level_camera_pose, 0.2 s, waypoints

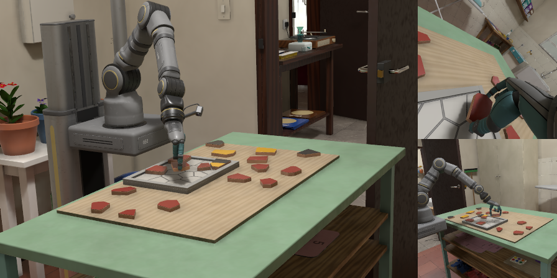R -99 481 1734, 0 100 -1, 5 -1 -100, 38, tips 13 4 105, 13 71 105, 5 38 53. Base. Camera 552, -1 23 97, 100 4 0
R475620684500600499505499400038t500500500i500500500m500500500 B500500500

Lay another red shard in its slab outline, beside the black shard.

R483619700499600499475499403023t501512500i501488499
